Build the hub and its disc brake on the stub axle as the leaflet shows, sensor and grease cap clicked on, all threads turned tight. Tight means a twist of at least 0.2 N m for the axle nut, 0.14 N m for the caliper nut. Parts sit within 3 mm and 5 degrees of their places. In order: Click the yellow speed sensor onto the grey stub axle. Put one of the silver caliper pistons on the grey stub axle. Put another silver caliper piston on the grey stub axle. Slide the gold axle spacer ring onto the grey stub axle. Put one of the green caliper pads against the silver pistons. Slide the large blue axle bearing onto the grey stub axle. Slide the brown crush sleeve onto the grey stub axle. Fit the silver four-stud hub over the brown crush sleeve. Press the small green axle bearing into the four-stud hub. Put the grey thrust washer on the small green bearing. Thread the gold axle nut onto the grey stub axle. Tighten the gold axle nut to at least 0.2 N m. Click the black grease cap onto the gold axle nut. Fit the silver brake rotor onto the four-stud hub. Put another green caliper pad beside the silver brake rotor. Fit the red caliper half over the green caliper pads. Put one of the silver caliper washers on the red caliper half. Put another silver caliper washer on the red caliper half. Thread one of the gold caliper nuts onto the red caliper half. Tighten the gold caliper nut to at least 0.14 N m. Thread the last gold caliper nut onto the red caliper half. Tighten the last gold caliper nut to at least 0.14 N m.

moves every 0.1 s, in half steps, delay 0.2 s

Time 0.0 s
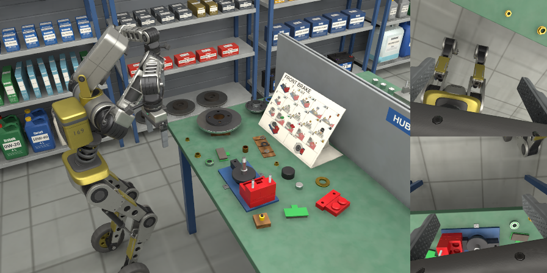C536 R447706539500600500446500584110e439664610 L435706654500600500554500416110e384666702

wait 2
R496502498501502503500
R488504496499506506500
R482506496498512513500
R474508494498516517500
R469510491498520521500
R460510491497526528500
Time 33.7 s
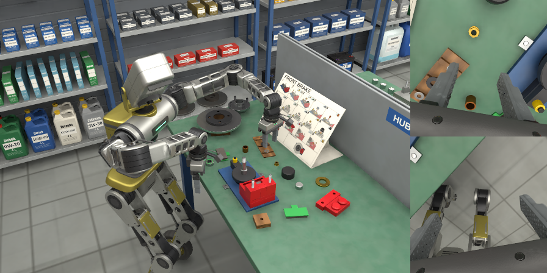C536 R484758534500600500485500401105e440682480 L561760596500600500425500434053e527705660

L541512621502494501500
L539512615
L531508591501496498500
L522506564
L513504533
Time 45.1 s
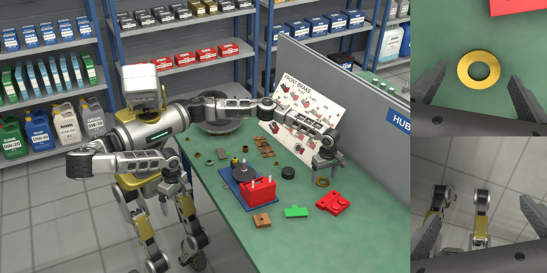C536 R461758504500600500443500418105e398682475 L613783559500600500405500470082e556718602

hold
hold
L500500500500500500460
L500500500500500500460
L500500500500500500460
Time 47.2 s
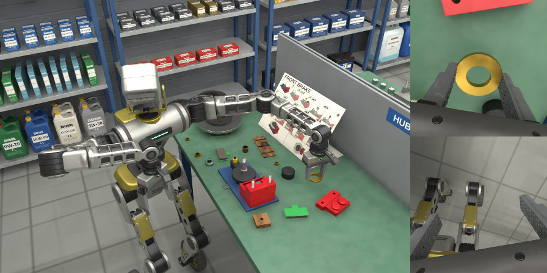C536 R443743501501600500443500418105e375681478 L599771551501600500405501469055e556711608

R432448489499498502500 L407442445
R453464492 L407442445501498503500
R475482497 L407444445e494468462
L406450442e492466458
L401470440e491474451
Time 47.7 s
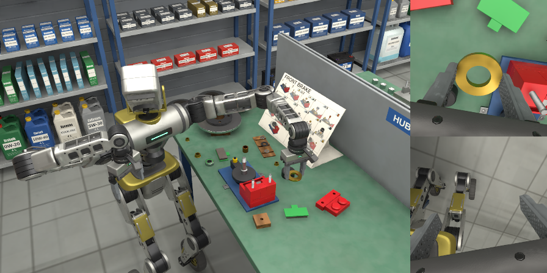C536 R423728499501600499443500418105e354688484 L574756536500600500405500468055e555705605

L397488438500498500500e488480443
L395498437
L395502437
R500498500 L395504437
L394504439499498502500e470488425
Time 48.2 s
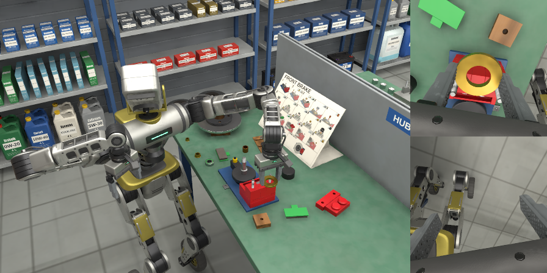C536 R422728498500600499443500418105e353688484 L549748521500600501406501467055e552699591

L394502439e463488421
L395502437e455488420
L395504437e449492419
L395504437498498499500e442494420
L395502437e434498422
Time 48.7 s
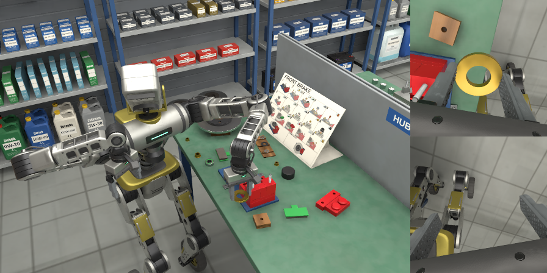C536 R422728498500600499443500418105e353688484 L518749502500600500406500466055e543696570

L397502438e425500425
L398504440e419504429
L403504443e417506437
L422502455499498502500e428506451
L446500469
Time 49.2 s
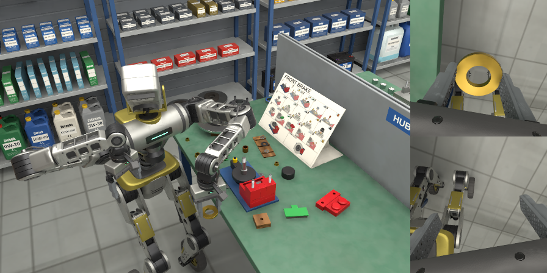C536 R422728498500600499443500418105e353688484 L490751485500600500406500465055e524695548

L475500483
hold
L500498500
hold
B499500501
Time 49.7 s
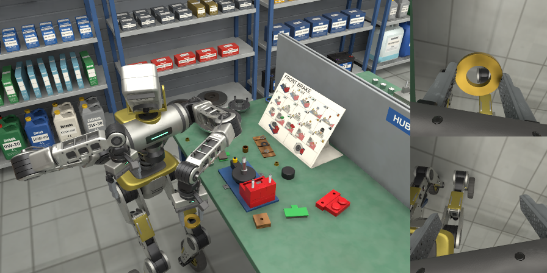C536 R422728498500600499443500418105e353688484 L477751478500600500407500464055e512697541

B495500508
L502500501 B488500520
B479499535
R501500503 B471499548
L501498503 B464498559
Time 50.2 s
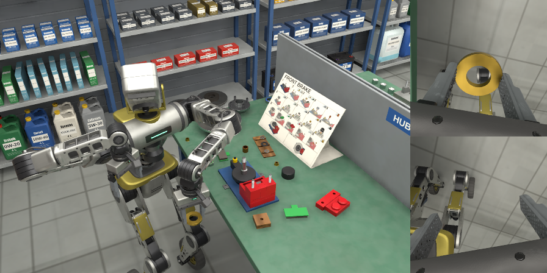C536 R423728500500600500446500416105e354688484 L479751481500600500408500462055e512697545

B460498567
B457497572
R500498500 B456497573
B457497571
R500500500 B460497567
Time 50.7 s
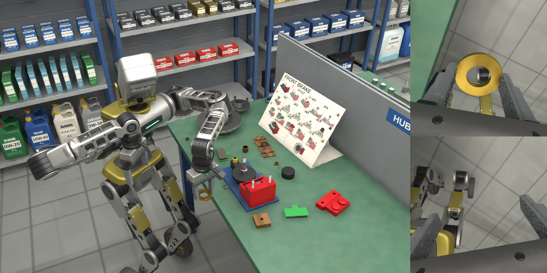C536 R430728517500600500468500405105e366688484 L488751513499600500420499440055e506697579

B465498560
B471499549
B478499536
R499500497 B486499522
B496500511
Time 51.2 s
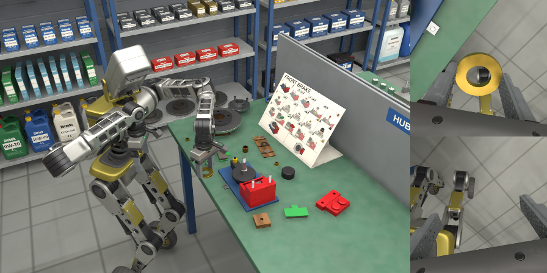C536 R431727532500600499489500401105e377687487 L489751540500600499434499424055e491697612

L500500496 B508500513
B521501527
L504502500 B533501545
B541502557
B543502562
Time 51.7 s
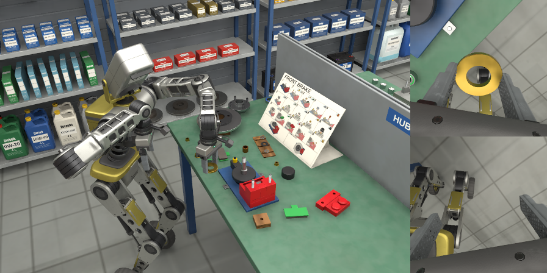C536 R437727535501600500497500400105e387688485 L494751547500600500441500420055e490697619

L501500503 B541503559
R499500502 B534502549
L497498501 B523501534
B510500515
R492498498 L494496495
